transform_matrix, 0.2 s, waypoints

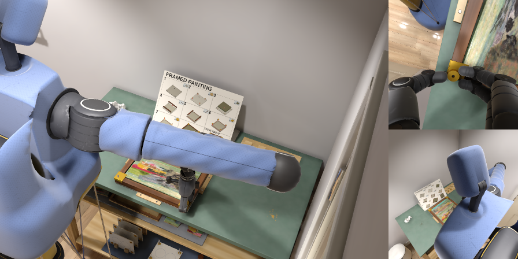R 375 -417 47, -1 0 -100, 97 23 -1, 22, tips 0 -23 158, 15 20 160, -15 22 159. Base. Camera -646 -861 1571, 66 28 -70, 43 -90 5
matrix: -0.228 0.974 -0.007 0.375 0.974 0.228 -0.001 -0.417 0.001 -0.007 -1.000 0.047; gripper: 0.022; thumb: 0.000 -0.023 0.158; index: 0.015 0.020 0.160; middle: -0.015 0.022 0.159
base: 0.000 0.000 0.000

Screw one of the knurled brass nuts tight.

matrix: -0.619 0.786 -0.006 0.376 0.786 0.619 -0.002 -0.419 0.002 -0.006 -1.000 0.047; gripper: 0.023; index: 0.015 0.022 0.160; middle: -0.015 0.021 0.159
